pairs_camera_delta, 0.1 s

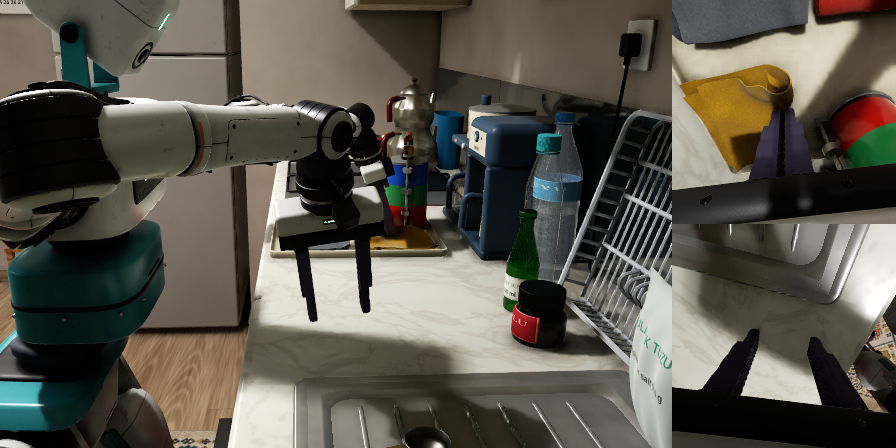R 3 110 834, 9 83 54, -99 15 -8, 60. L 122 9 1386, 31 88 37, -6 -37 93, 3. Base. Camera 446, 0 -96 -29

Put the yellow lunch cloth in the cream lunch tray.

R: position x=+0 y=+0 z=+0 | L: position x=+0 y=+1 z=+5 rotation rx=+0.7 ry=+0.0 rz=-0.1 grip=+1 | base forward=+0 left=+0 turn_left=+0.0
